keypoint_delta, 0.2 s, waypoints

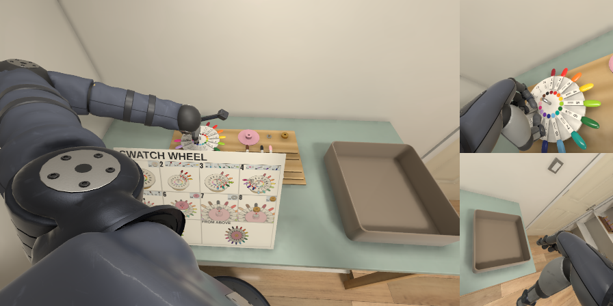R 422 228 114, 0 100 0, 68 0 74, 96, tips 15 -12 123, 21 106 124, 4 106 125, -13 107 122, -28 104 102. L -127 549 511, -1 100 3, 27 4 -96, 3, tips 17 -34 106, 18 -61 108, 6 -43 74, -10 -40 65, -22 -39 59. Base. Head 43 51. Camera 645, 0 78 62, 100 0 0

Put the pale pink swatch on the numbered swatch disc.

R500500500 L558500500493500493512500503t500500500i500500500m500500500r500500500l500500500 E500500
